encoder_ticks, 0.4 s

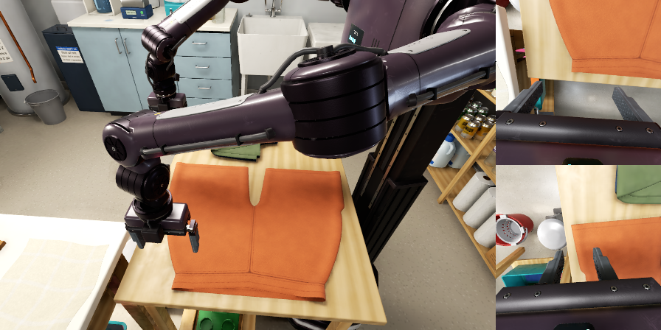R joints 92 26 -124 60 -61 17 53, 603 -255 983, 1 0 -100, -97 26 -1, 45. L joints 87 21 -114 56 -67 11 23, 603 199 982, 0 0 -100, -97 25 0, 110. Torso joints 895. Base. Camera 492 535 1505, -14 -72 -68, -98 18 1
3091,2348,639,2730,1360,2238,2646,45,3036,2291,754,2690,1285,2171,2313,110,895,0,0,2048

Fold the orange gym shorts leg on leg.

3092,2343,624,2729,1372,2247,2654,45,3029,2289,757,2683,1286,2168,2308,110,867,0,0,2048
